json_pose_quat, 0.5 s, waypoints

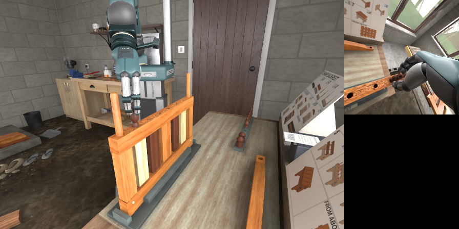R 686 265 1081, 0 0 -100, 93 37 0, 34, tips 15 22 125, 21 71 126, 4 71 125. Base. Camera 1042 437 1199, -92 -21 -34, -21 98 -2
{"arm": {"position": [0.686, 0.265, 1.081], "rotation": [0.000, 0.561, 0.828, -0.001], "gripper": 0.034, "thumb": [0.015, 0.022, 0.125], "index": [0.021, 0.071, 0.126], "middle": [0.004, 0.071, 0.125]}, "base": [0.000, 0.000, 0.000]}

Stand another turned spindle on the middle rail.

{"arm": {"position": [0.634, 0.301, 1.120], "rotation": [0.000, 0.527, 0.850, 0.000], "gripper": 0.025, "thumb": [0.015, 0.029, 0.123], "index": [0.021, 0.067, 0.126], "middle": [0.004, 0.068, 0.125]}}
